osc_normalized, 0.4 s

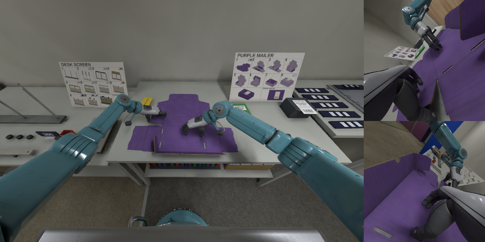R 513 -61 17, 1 1 -100, 19 98 1, 62, tips 15 8 124, 21 84 125, 4 86 125. L 621 140 13, 19 -19 -96, -20 95 -23, 29, tips 17 -16 107, 16 -78 108, 6 -44 74. Base. Head 0 50. Camera 150 1 559, 64 0 -76, 0 -100 0

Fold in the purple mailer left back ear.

[0.000, 0.000, 0.000, 0.000, 0.000, 0.000, 0.03, -0.005, 0.006, 0.001, 0.000, 0.000, 0.000, -0.001, -0.007, 0.000, -0.004, -0.283, 0.195, 0.211, 0.060, 0.033, 0.39, 0.000, 0.000, 0.000, 0.000, 0.000, 0.000, 0.000, 0.000, 0.000, 0.000, 0.000, 0.000, 0.000, 0.000]
